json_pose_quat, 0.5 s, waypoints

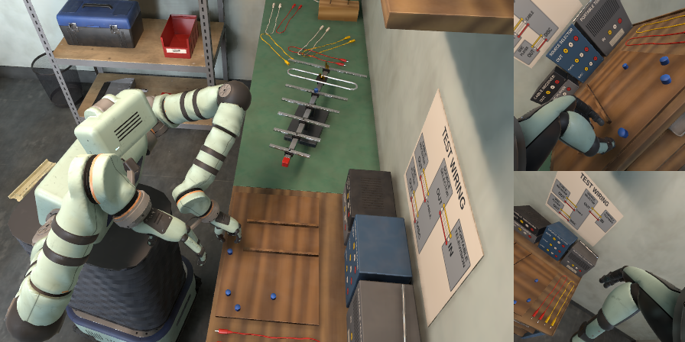R 484 -266 454, 0 0 -100, 100 0 0, 81, tips 13 -10 103, 18 89 104, 3 90 105. L 464 2 62, 0 0 -100, -98 -21 0, 14, tips 12 -21 105, 13 -58 106, 5 -36 63. Base. Camera 747 -603 1134, -20 62 -76, 95 31 -1
{"right": {"position": [0.484, -0.266, 0.454], "rotation": [0.002, -0.708, -0.706, 0.000], "gripper": 0.081, "thumb": [0.013, -0.010, 0.103], "index": [0.018, 0.089, 0.104], "middle": [0.003, 0.090, 0.105]}, "left": {"position": [0.464, 0.002, 0.062], "rotation": [0.002, -0.778, 0.628, 0.001], "gripper": 0.014, "thumb": [0.012, -0.021, 0.105], "index": [0.013, -0.058, 0.106], "middle": [0.005, -0.036, 0.063]}, "base": [0.000, 0.000, 0.000]}

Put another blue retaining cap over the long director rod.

{"right": {"position": [0.484, -0.266, 0.453], "rotation": [0.001, -0.707, -0.707, 0.000]}, "left": {"position": [0.464, 0.005, 0.062], "rotation": [0.001, -0.778, 0.628, 0.000], "thumb": [0.013, -0.021, 0.104], "middle": [0.005, -0.036, 0.062]}, "base": [0.000, -0.001, 0.000]}
